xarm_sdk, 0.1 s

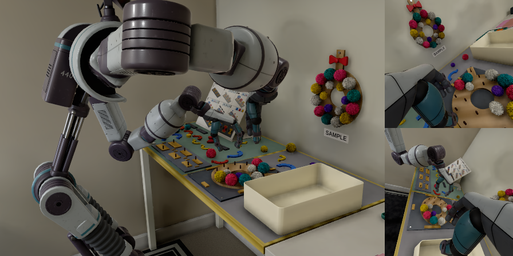R 440 -380 260, 0 0 -100, 50 86 0, 49, tips 21 23 153, 33 93 154, 9 93 154. L 536 -67 109, 10 -15 -98, -92 37 -15, 50, tips 21 -23 153, 34 -94 154, 9 -93 155. Base. Camera -213 -1273 620, 42 86 -29, 89 -45 -5
right.set_servo_cartesian([439.9, -380.5, 259.7, 179.9, -0.3, 149.8])
right.set_gripper_position(353)
right.move_thumb(21.3, 23.3, 152.8)
right.move_index(33.2, 93.1, 154.2)
right.move_middle(8.8, 93.1, 154.4)
left.set_servo_cartesian([536.1, -66.8, 108.6, -171.6, -5.8, -112.7])
left.set_gripper_position(357)
left.move_thumb(21.0, -23.0, 153.4)
left.move_index(34.1, -93.5, 154.3)
left.move_middle(9.1, -93.2, 154.5)
base.move(0.0, 0.0, 0.0)

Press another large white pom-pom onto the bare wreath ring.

right.set_servo_cartesian([439.9, -380.6, 259.6, 179.9, -0.3, 149.8])
right.set_gripper_position(351)
right.move_thumb(21.8, 23.7, 152.8)
right.move_index(33.2, 92.4, 154.2)
right.move_middle(8.8, 92.3, 154.4)
left.set_servo_cartesian([567.6, -21.3, 108.2, -171.2, -4.5, -108.7])
left.set_gripper_position(367)
left.move_thumb(21.1, -22.4, 153.4)
left.move_index(34.1, -94.0, 154.3)
left.move_middle(9.1, -93.6, 154.5)
base.move(0.2, 0.1, 0.0)
